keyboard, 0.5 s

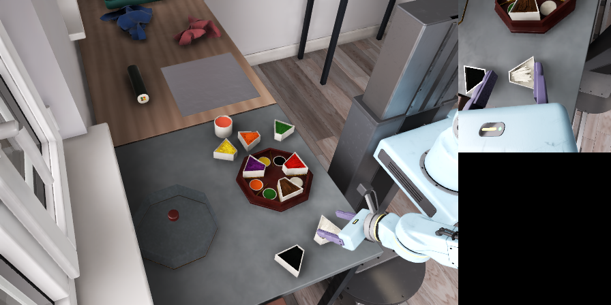R 285 791 463, -57 57 60, 73 0 69, 67. Base. Camera 865, 0 76 65, 100 -1 0

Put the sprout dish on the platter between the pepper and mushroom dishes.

> d2 f4 s7
